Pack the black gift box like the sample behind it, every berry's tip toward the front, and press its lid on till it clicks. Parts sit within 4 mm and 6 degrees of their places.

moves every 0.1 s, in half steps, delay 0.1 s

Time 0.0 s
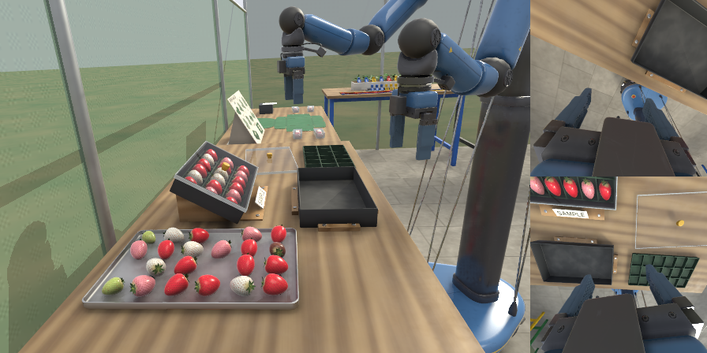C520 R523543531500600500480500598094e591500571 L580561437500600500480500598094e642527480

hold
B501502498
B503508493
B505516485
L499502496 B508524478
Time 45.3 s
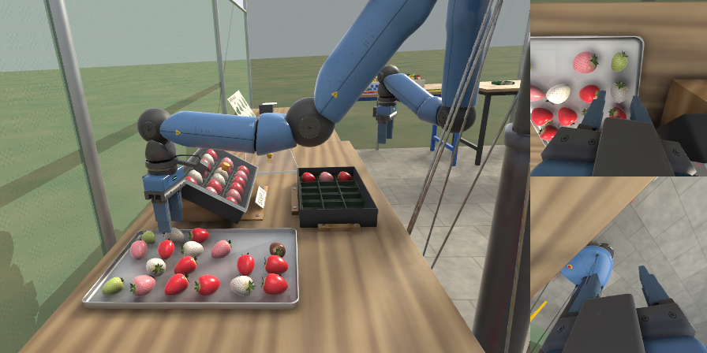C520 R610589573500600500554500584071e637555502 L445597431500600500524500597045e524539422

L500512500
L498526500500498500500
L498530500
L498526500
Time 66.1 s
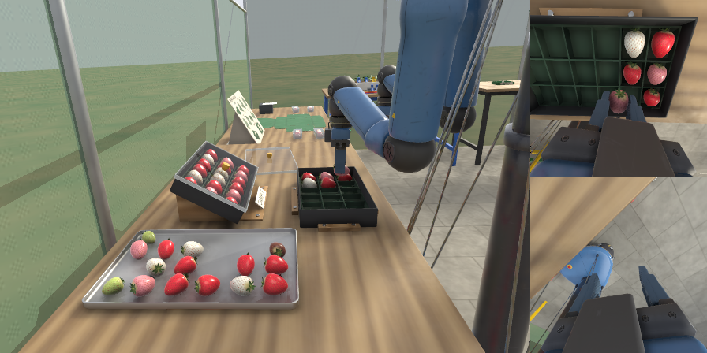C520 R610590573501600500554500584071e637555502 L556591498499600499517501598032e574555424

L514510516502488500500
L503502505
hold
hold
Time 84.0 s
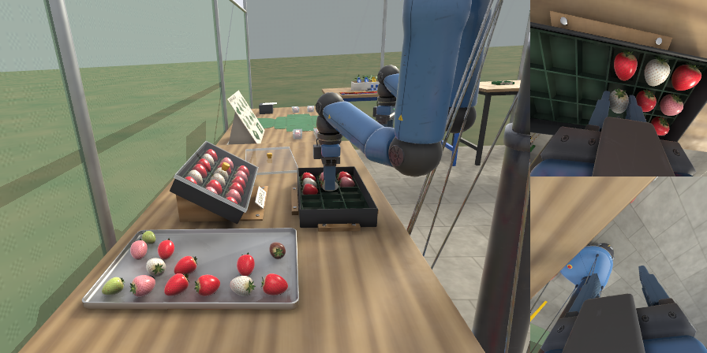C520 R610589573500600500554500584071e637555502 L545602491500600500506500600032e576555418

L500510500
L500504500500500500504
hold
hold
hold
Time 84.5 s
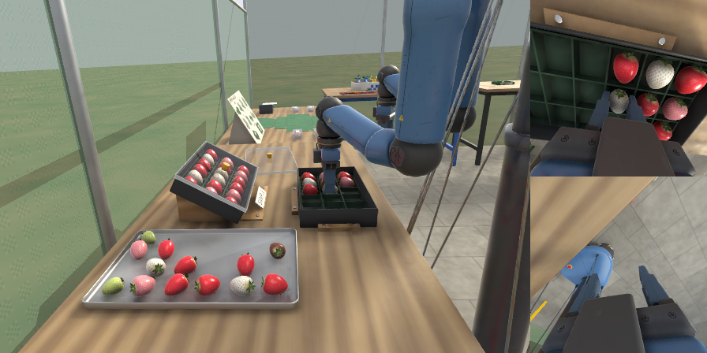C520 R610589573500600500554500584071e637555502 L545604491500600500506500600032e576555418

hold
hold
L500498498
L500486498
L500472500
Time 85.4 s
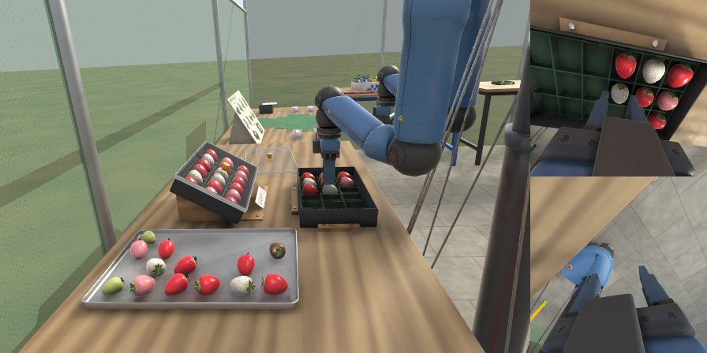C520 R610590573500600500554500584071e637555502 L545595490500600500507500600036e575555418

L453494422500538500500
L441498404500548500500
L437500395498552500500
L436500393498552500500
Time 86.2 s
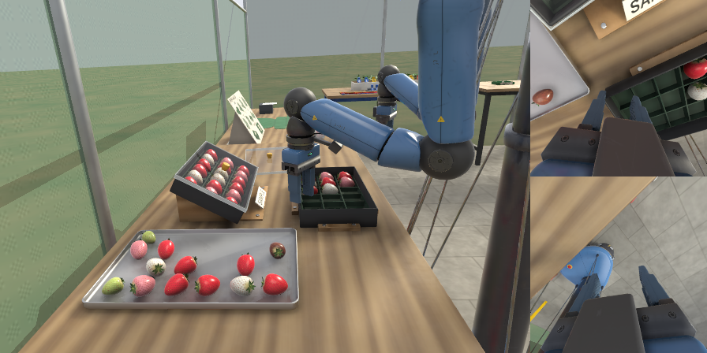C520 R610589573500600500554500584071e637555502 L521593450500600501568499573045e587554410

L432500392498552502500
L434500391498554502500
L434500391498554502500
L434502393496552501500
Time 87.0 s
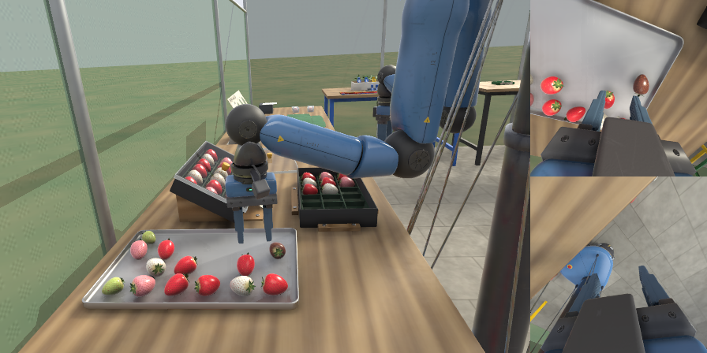C520 R610589573500600500554500584071e637555502 L493595404501600501600499504045e569555415

L488510482498510500500
hold
L498500500
hold
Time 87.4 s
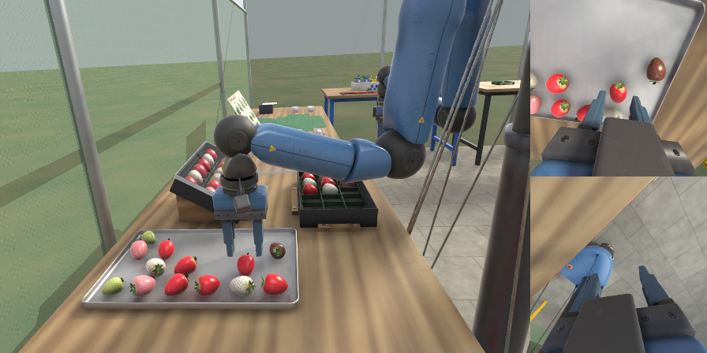C520 R610589573500600500554500584071e637555502 L490597399500600500600500494045e566555414

hold
L500500500
hold
hold
L500512500
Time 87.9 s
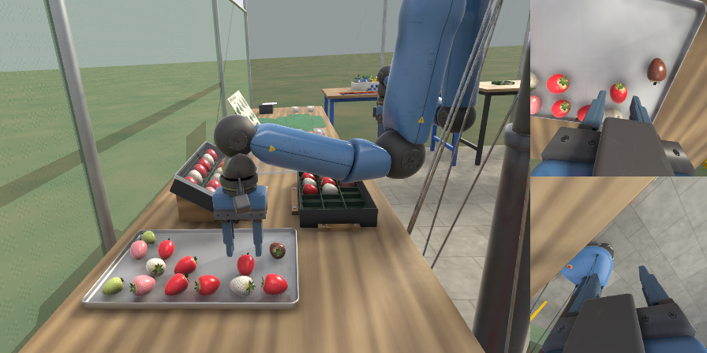C520 R610589573500600500554500584071e637555502 L489597399500600500600500494045e566555414

L500526500500498500500
L500530500
L500528500
L500520500
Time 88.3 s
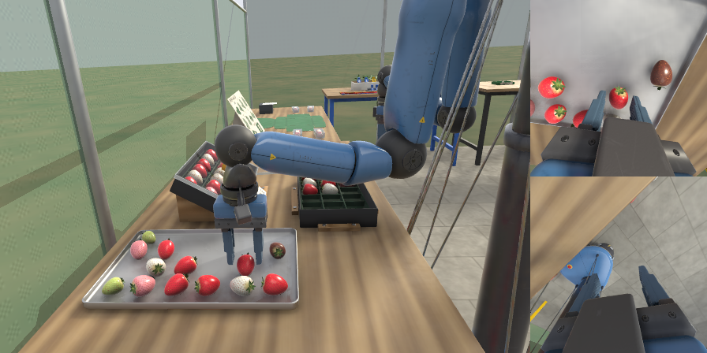C520 R610589573500600500554500584071e637555502 L489603399500600500600500495045e567555414

L500510500500500500486
hold
L500500500
hold
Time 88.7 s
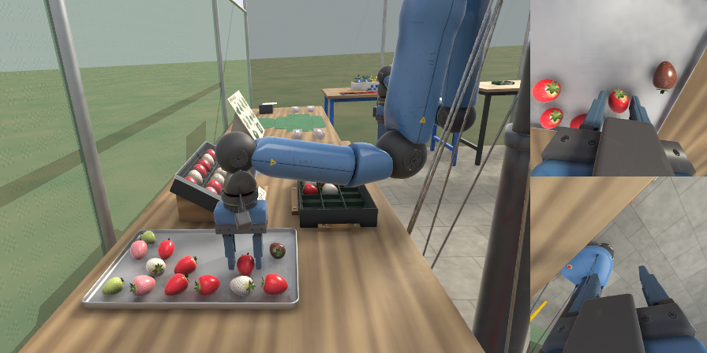C520 R610589573500600500554500584071e637555502 L489605399500600500600500495035e567555414

L500498500
L500486500
L500470502
L505448505500498500500
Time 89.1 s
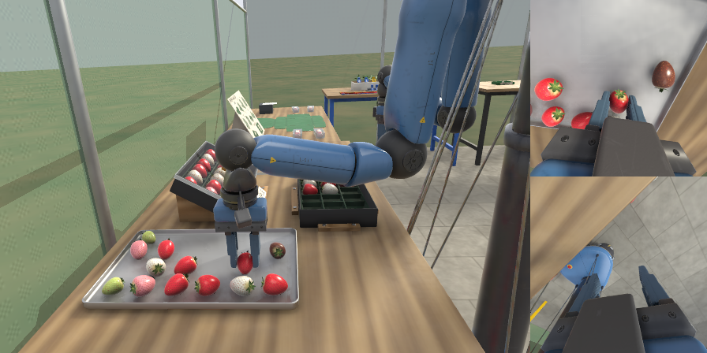C520 R610589573500600500554500584071e637555502 L489603399500600500600500495032e567555414

L513434514500492500500
L531446538500482500500
L548470563500470500500
L565488582500458500500
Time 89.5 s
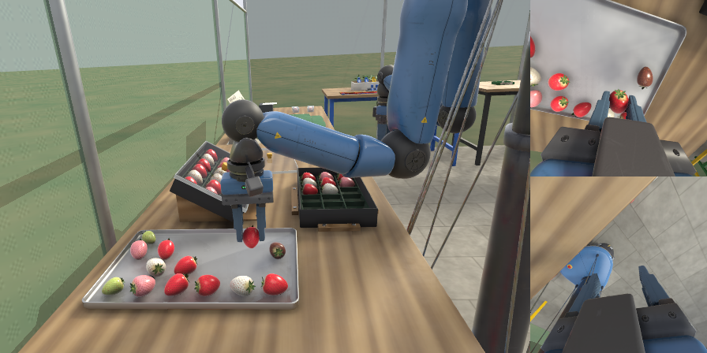C520 R610589573501600500554500584071e637555502 L494591405500600500600500505032e569555415

L576496596500452500500
L579498602502450500500
L579496602502448500500
L579498602502448500500
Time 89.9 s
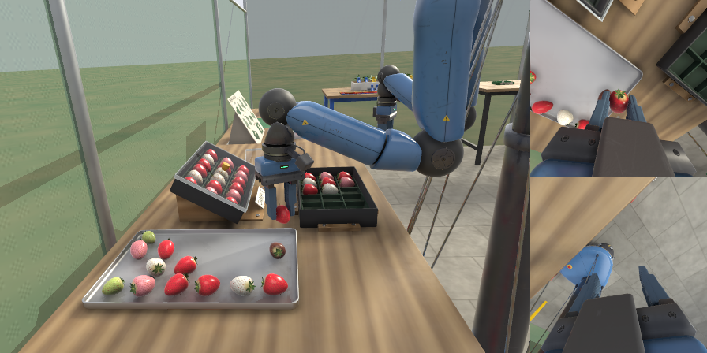C520 R610590573500600500554500584071e637555502 L511590427500600499591501541032e584555415

L579500602502450500500
L579502604502448500500
L580502606502448500500
L579500604502450500500
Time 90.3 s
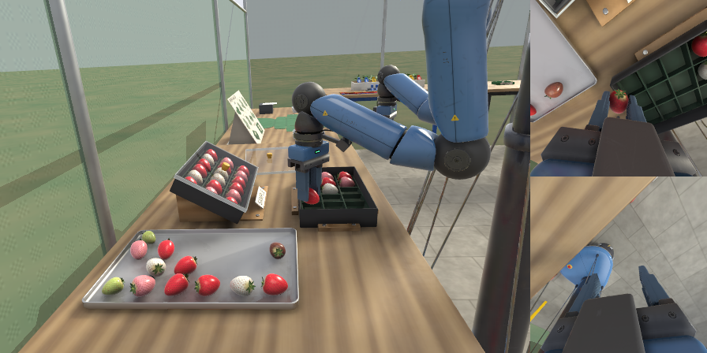C520 R610589573501600500554500584071e637555502 L528589449499600499568502573032e592553407

L581500603503448497500
L580502606503448497500
L577504604502450500500
L576506598502452500500
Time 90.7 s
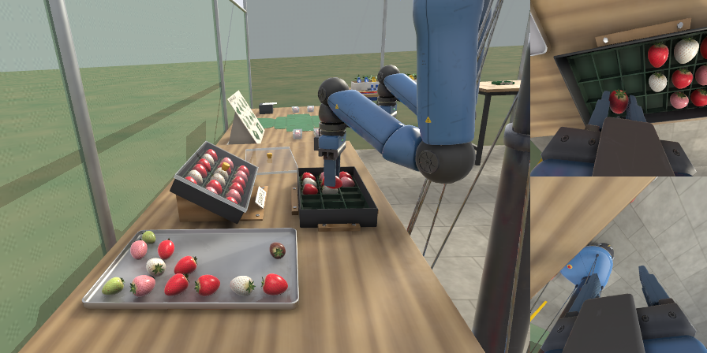C520 R610589573501600500554500584071e637555502 L544589469499600499540501592032e584554404

L568508588502456498500
L549512565502468498500
L531516540502480500500
L514510519
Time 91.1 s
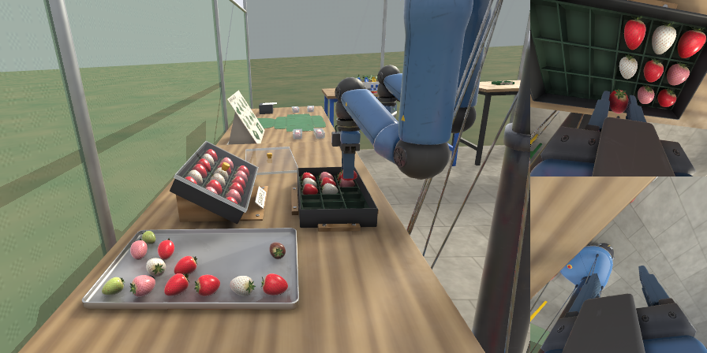C520 R610590573500600500554500584071e637555502 L559592488499600499508501600032e577555413

L503502505502498498500
hold
hold
hold
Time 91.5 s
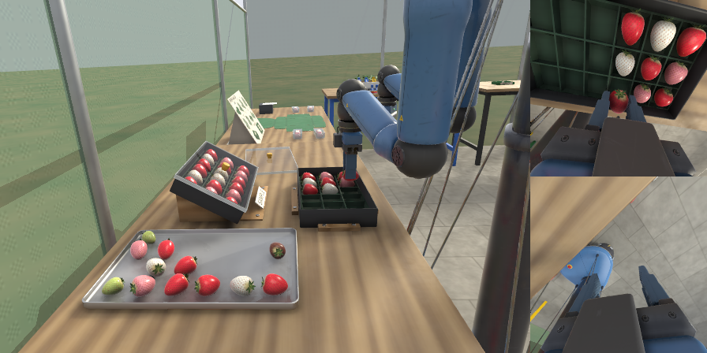C520 R610589573500600500554500584071e637555502 L560593490500600500505500600032e577555415

hold
hold
L500516500
L500534500
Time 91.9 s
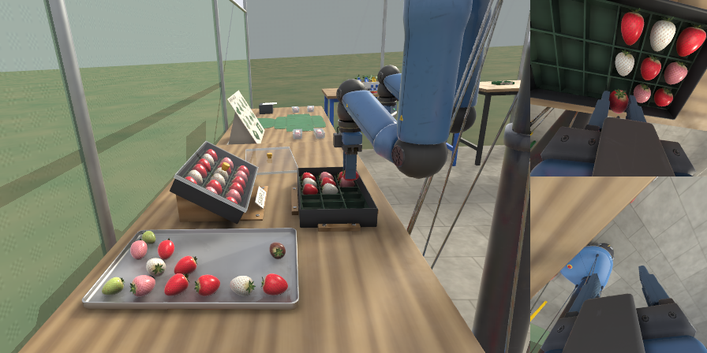C520 R610589573500600500554500584071e637555502 L560593490500600500505500600032e577555415

L500540500
L500538500
L500528500
L500518500
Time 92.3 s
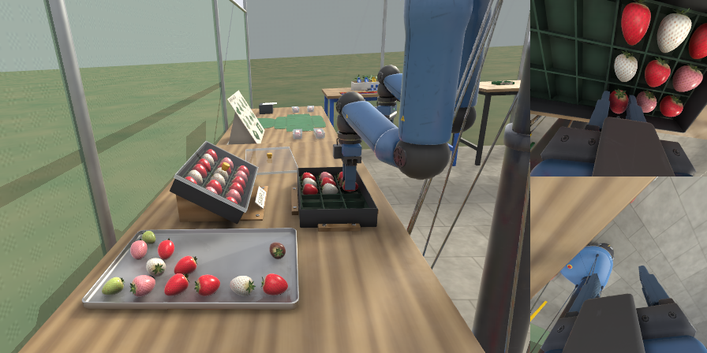C520 R610589573500600500554500584071e637555502 L560602490500600499505501600032e577555413

L500508500
L500502500500500500504
hold
hold
hold
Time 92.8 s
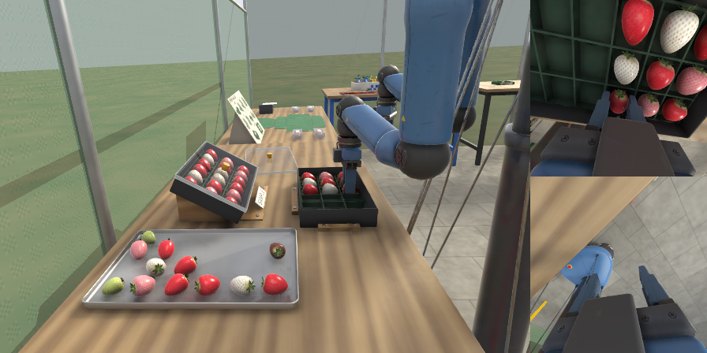C520 R610589573500600500554500584071e637555502 L560604490500600499505501600032e577555413

hold
L500500500
L500498500
L500486500
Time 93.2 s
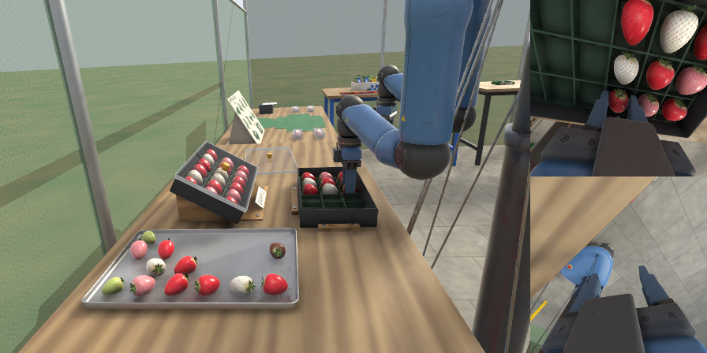C520 R610589573500600500554500584071e637555502 L560604490500600499505501600036e577555413

L498472500
L497456497
L494450489
L481464469
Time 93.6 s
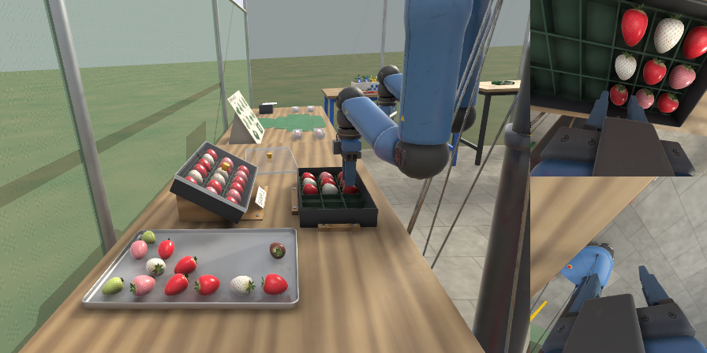C520 R610589573500600500554500584071e637555502 L559596489500600500505500600036e577555414

L464484446500498500509
L447496421
L435500403
L431500396500498502500
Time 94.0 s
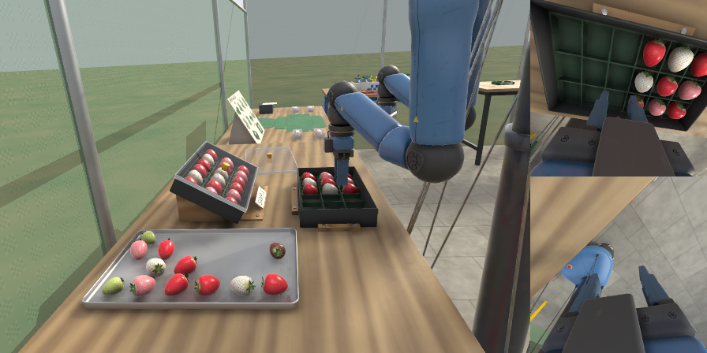C520 R610590573500600500554500584071e637555502 L550593476501600500504500600036e580555407

L430500394
L429500395498498500500
L427500395
L425502395498498502500
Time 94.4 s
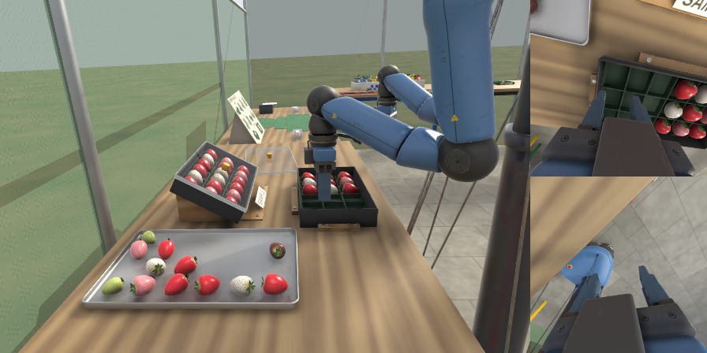C520 R610589573500600500554500584071e637555502 L534592452501600501503499600045e592553402

L425502395498496502500
L425500395
L426500393496498501500
L430500392496498501500
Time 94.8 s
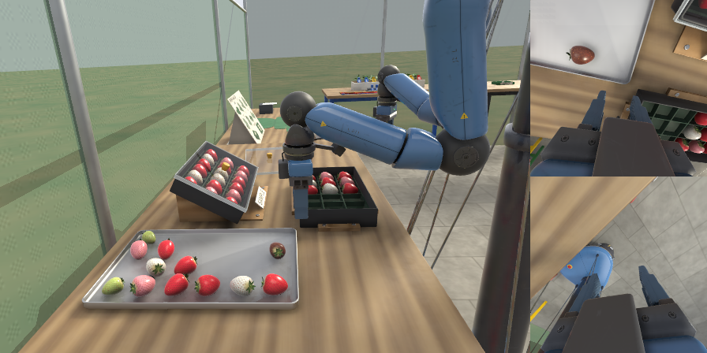C520 R610589573500600500554500584071e637555502 L518593429501600501501499600045e594553412

L437500389
L450500382498498500500
L466502378
L479510382498498500500
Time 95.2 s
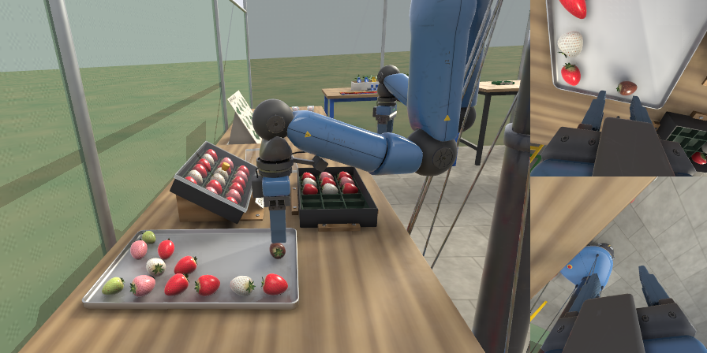C520 R610590573500600500554500584071e637555502 L505593404501600501499499600045e582555417

L487518392
L492520422498498500500
L494518452
L497512478
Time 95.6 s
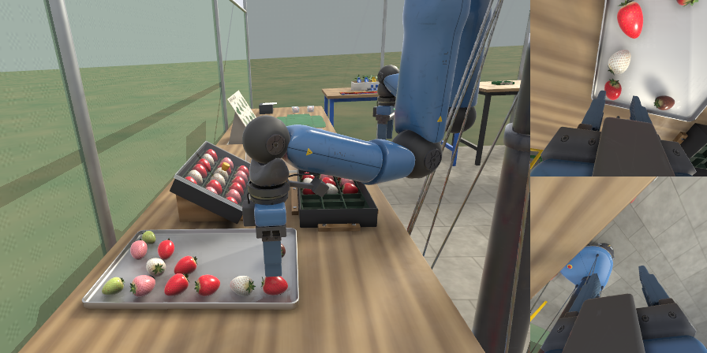C520 R610589573500600500554500584071e637555502 L503596384501600501498499600045e574555415

hold
L500500500498500500500
hold
hold
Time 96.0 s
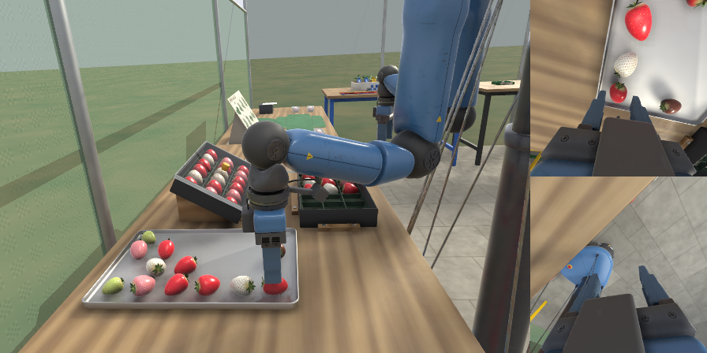C520 R610590573500600500554500584071e637555502 L503597382500600500498500600045e574555415

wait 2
L500512500
L500526500
L500530500
L500526500
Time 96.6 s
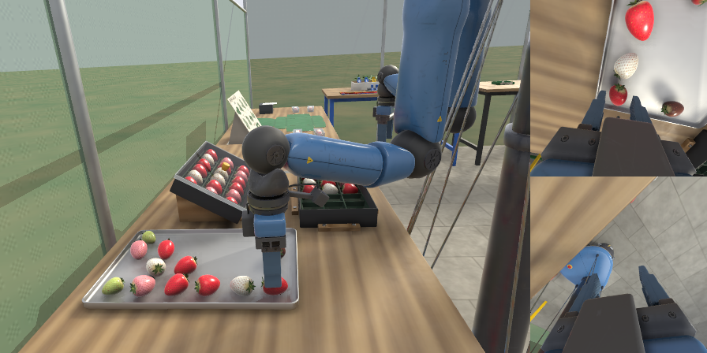C520 R610589573500600500554500584071e637555502 L503600382500600500498500600045e574555415

L500518500
L500510500500500500486
L500504500
hold
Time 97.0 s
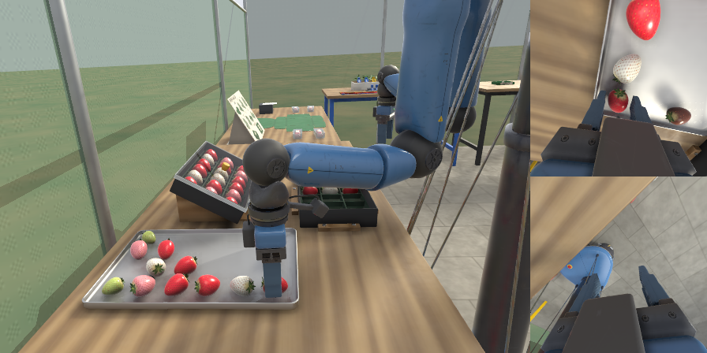C520 R610589573500600500554500584071e637555502 L503605382500600500498500600045e575555416

L500500500
hold
hold
L500498500
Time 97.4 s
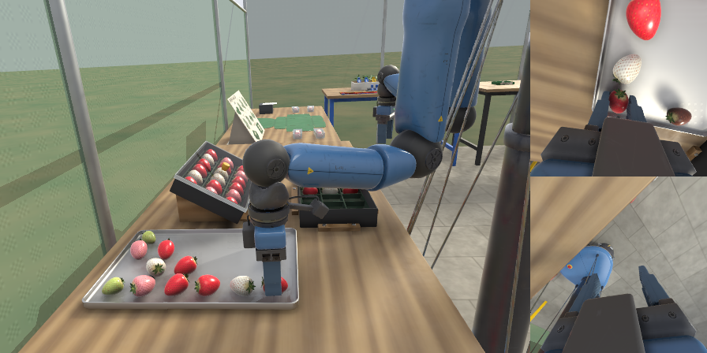C520 R610589573500600500554500584071e637555502 L503605382500600500498500600032e575555416

L500486500
L500468500
L501446506
L502436520
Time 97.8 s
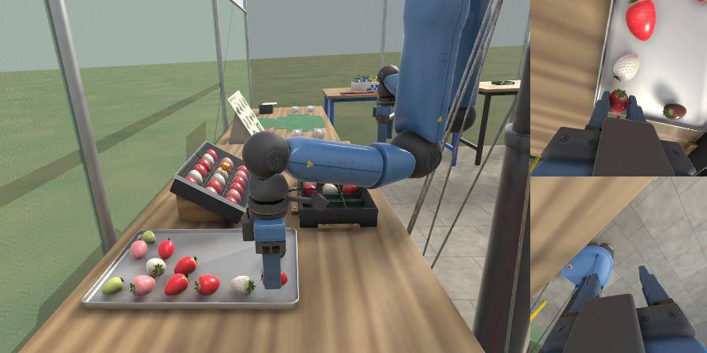C520 R610589573500600500554500584071e637555502 L503600382500600500498500600032e574555415

L502448549
L506470576500502500500
L512488604
L519496621500502500500
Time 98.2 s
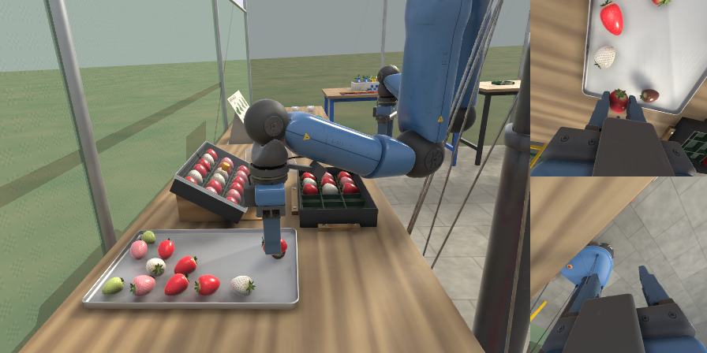C520 R610589573501600500554500584071e637555502 L503591392500600500499500600032e576555416

L529498627
L539498625502504500500
L542498622
L542498622502502500500
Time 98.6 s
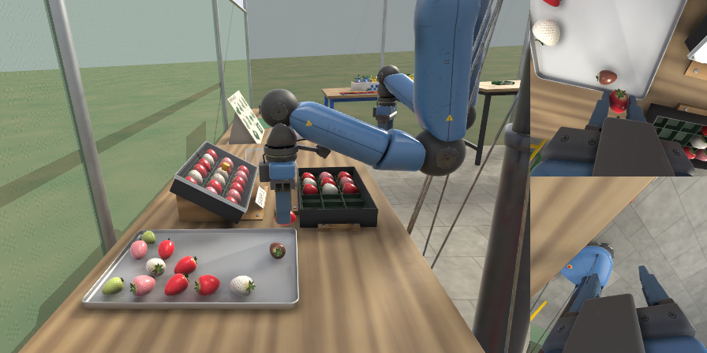C520 R610590573501600500554500584071e637555502 L511590423500600499501501600032e586555416

L545500623502502500500
L545502623502504500500
L543504624
L542504622504502499500
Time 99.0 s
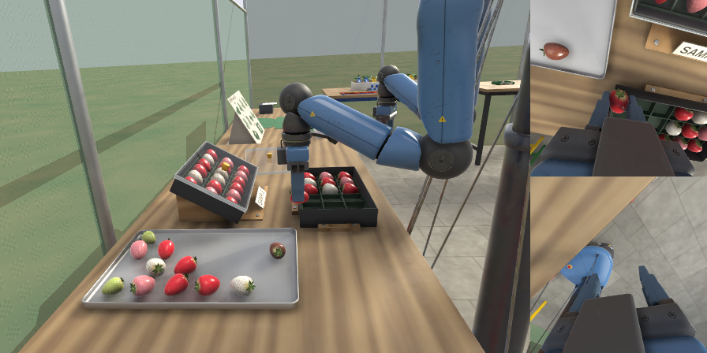C520 R610589573501600500554500584071e637555502 L520590450500600498503502600032e586554411

L539506614504502499500
L535508605502502500500
L527512578502502500500
L516514546
